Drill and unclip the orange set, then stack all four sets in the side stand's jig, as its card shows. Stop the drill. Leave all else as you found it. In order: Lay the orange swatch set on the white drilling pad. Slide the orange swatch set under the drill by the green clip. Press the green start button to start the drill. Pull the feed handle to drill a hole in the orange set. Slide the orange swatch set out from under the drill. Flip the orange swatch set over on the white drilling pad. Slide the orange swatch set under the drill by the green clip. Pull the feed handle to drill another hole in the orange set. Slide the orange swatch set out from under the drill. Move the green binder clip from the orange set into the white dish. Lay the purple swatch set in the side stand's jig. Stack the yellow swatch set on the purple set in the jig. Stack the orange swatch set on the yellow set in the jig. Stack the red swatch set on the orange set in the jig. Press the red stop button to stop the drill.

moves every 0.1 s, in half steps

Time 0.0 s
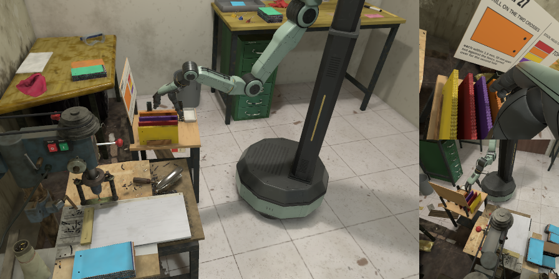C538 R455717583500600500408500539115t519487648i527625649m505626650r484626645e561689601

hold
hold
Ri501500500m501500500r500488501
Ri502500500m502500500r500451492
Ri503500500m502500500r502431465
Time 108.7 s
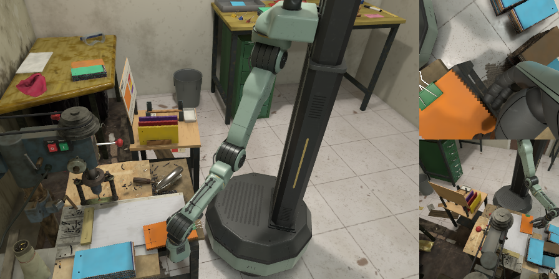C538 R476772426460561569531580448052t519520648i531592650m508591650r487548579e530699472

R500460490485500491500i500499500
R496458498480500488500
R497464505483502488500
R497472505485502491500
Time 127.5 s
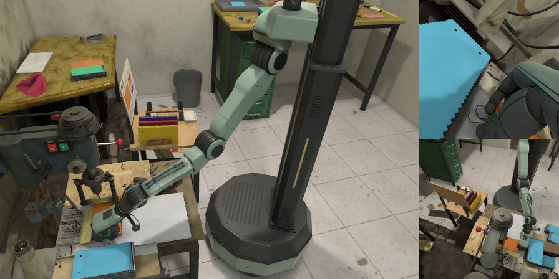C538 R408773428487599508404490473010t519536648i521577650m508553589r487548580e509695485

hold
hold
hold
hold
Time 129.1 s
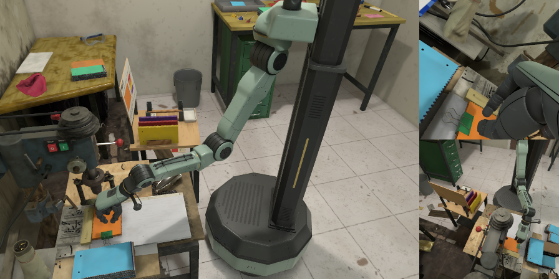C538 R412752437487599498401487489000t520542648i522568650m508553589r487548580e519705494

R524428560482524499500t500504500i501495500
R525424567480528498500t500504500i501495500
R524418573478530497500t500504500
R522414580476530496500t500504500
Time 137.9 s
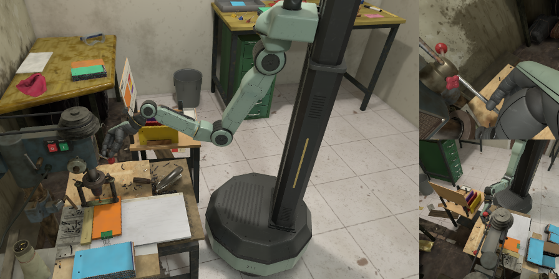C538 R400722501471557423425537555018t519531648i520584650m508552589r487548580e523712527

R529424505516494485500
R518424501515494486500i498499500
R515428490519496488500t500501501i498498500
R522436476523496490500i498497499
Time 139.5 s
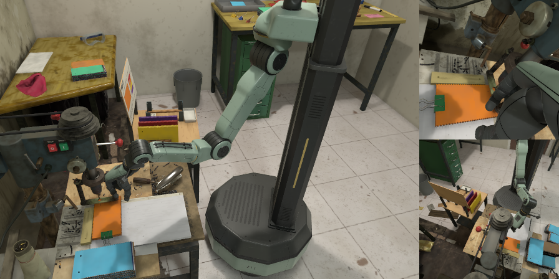C538 R422739449508599492407510535016t519532649i520582650m508553589r487548580e516704495

R460576417517450515500
R457574422515450519500
R457572429512450519500
R459568438510452520500
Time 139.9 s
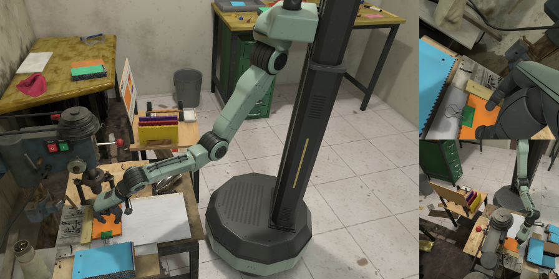C538 R412756434497600506400497498016t519532649i520582650m508553589r487548580e513699488

R467554452506460518500
R478536469503472513500
R486518483500484510500
R492506493
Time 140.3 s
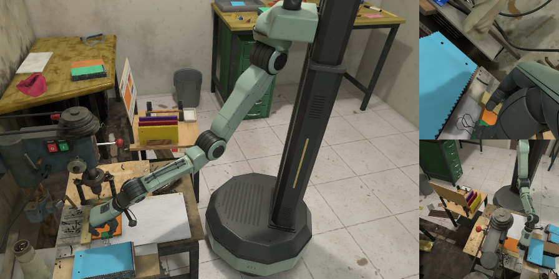C538 R407764427488599509403490479016t519532649i520582650m508553589r487548580e510696485

R497500500498498501500
hold
R498498501
hold
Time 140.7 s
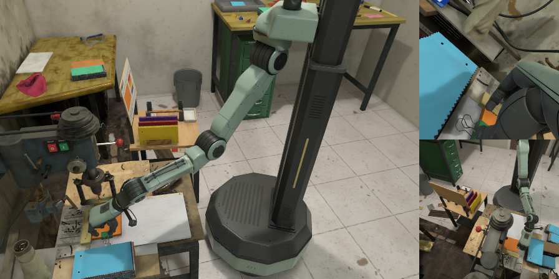C538 R407763428488599508403490478016t519532649i520582650m508553589r487548580e510696485

hold
hold
hold
hold
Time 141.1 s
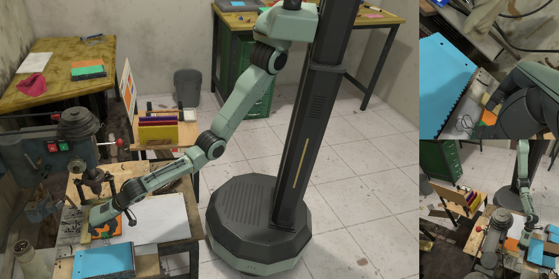C538 R407763428488599508403490478016t519532649i520582650m508553589r487548580e510696485

hold
hold
hold
hold
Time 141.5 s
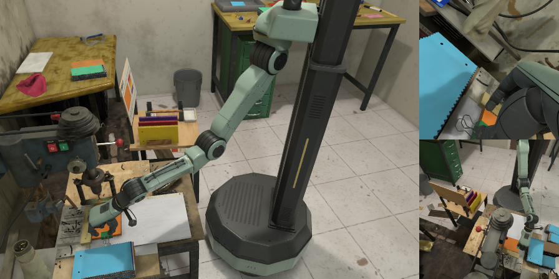C538 R407763428488599508403490478016t519532649i520582650m508553589r487548580e510696485

hold
hold
hold
hold
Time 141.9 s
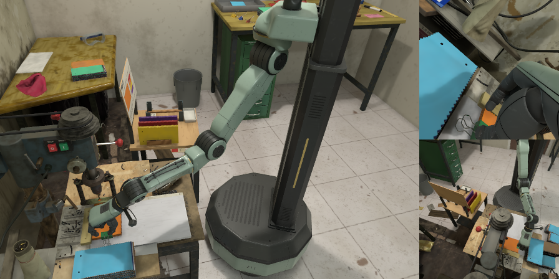C538 R407763428488599508403490478016t519532649i520582650m508553589r487548580e510696485

hold
hold
hold
hold
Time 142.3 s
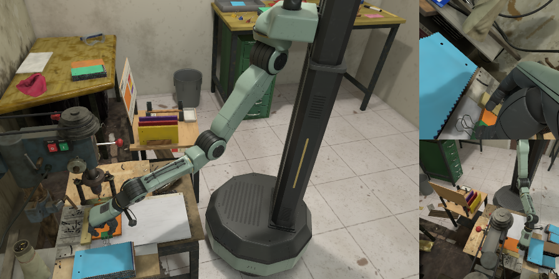C538 R407763428488599508403490478016t519532649i520582650m508553589r487548580e510696485

R501514502
R503530500
R503534500
R501526502
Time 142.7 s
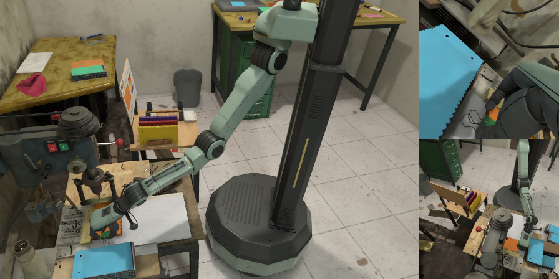C538 R407769428488599508403490478016t519532649i520582650m508553589r487548580e510695485

R501520502
R500518500
hold
R500504500
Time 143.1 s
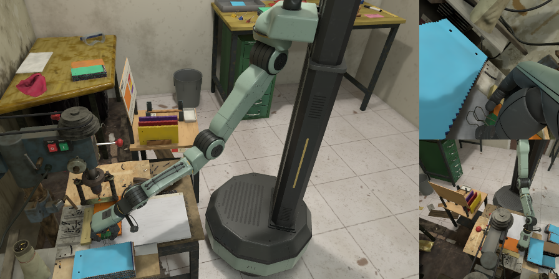C538 R407772428488599508403490478016t519532649i520582650m508553589r487548580e509694484

R501500502
hold
hold
hold
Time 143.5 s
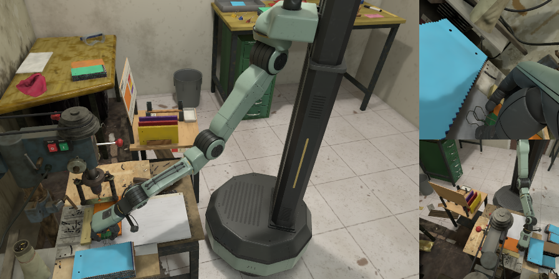C538 R407772428488599508403490478016t519532649i520582650m508553589r487548580e509695484

hold
R500500500t500501499i500501500
R500500500500498500500t500505499i500498500
R500502500t500505500i500497500
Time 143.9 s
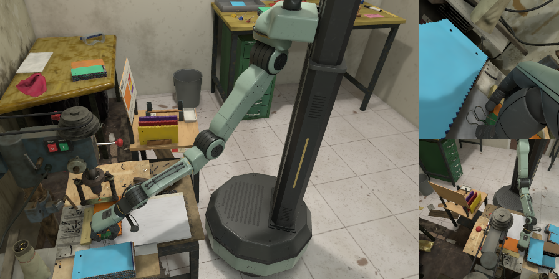C538 R407772428488599508403490478013t519535648i520581650m508552589r487548580e509695484

hold
Rt500503500i500497500
Rt500504500i500497500
Rt500504500i501497500
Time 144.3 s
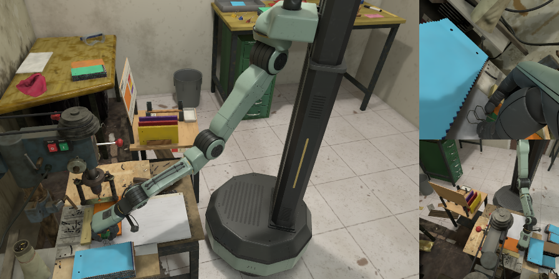C538 R407773428488599508403490478007t520539649i520578650m508552589r487548580e509695484

Rt500504500i501497500
Rt500499500i501497500
Ri500497500
Ri500497500
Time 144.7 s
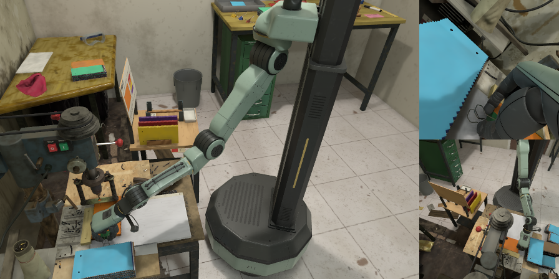C538 R407773428488599508403490478005t520539649i521574650m508552589r487548580e509695484

Ri500497500
Ri500497500
Ri500497500
Ri500496500
